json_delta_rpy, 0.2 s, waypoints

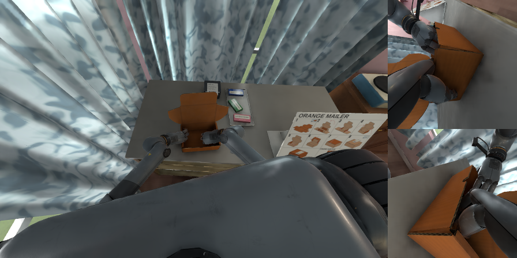R 392 -170 801, 38 -4 -92, 13 99 1, 0, tips 15 41 123, 24 51 123, 6 52 124, -13 52 121. L 456 -15 816, 63 -16 -76, 14 99 -8, 8, tips 16 -47 123, 26 -72 124, 6 -72 124, -15 -72 120. Base. Head -14 62. Camera 106 -15 1529, 46 -11 -88, -24 -97 0

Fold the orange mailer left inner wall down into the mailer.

{"right": {"position": {"x": -1.6, "y": -3.5, "z": -13.3}, "rotation": {"roll": -0.4, "pitch": 0.7, "yaw": 0.1}, "thumb": {"thumb_x": 0.5, "thumb_y": 2.6, "thumb_z": -0.9}, "index": {"index_x": 0.0, "index_y": 4.8, "index_z": 1.7}, "middle": {"middle_x": 0.0, "middle_y": 0.1, "middle_z": -0.6}, "ring": {"ring_x": -0.4, "ring_y": 0.2, "ring_z": 0.0}}, "left": {"position": {"x": 3.5, "y": 5.3, "z": -21.4}, "rotation": {"roll": 1.0, "pitch": 0.4, "yaw": 0.2}, "grip": 0.00, "thumb": {"thumb_x": 1.2, "thumb_y": -4.2, "thumb_z": -2.0}, "index": {"index_x": 0.0, "index_y": 1.6, "index_z": -0.2}, "middle": {"middle_x": 0.0, "middle_y": 1.0, "middle_z": 0.0}, "ring": {"ring_x": 0.0, "ring_y": -0.3, "ring_z": 1.1}}, "base": {"forward": 0.0, "left": 0.0, "turn_left": -0.1}}
